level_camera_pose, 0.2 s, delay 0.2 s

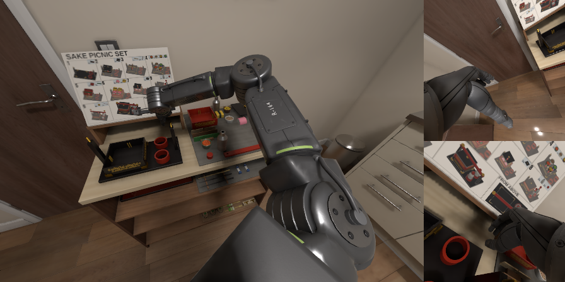R -223 375 535, -7 99 11, -26 -13 96, 16, tips 13 25 105, 20 53 105, 5 54 106, -9 33 56, -18 33 50. L -505 169 -36, 0 100 0, 67 0 -74, 81, tips 13 10 103, 18 -89 104, 3 -90 105, -11 -90 102, -24 -88 86. Base. Head -42 43. Camera 1331, 0 68 73, 100 0 0
R444594384493599511474487596016t500500500i500500500m500500500r500500500l500500500 L374542241500600500567500426081t500500500i500500500m500500500r500500500l500500500 B500500500 E500500

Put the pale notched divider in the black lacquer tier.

R471598397497600504471495596016 E501500
